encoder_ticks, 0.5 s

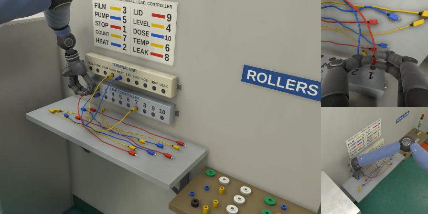R joints 101 3 -119 76 -67 3 61, 911 78 96, 23 -11 -97, -20 97 -15, 4, tips 0 -15 159, 15 8 162, -15 13 161. Torso joints 730. Base. Camera 162 -1105 697, 66 61 -43, 70 -72 5
3199,2078,696,2908,1284,2082,2743,4,0,-15,159,15,8,162,-15,13,161,730,0,0,2048

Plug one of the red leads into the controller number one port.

3193,2070,693,2882,1286,2087,2727,0,0,-1,150,15,-6,153,-15,1,154,730,0,0,2048
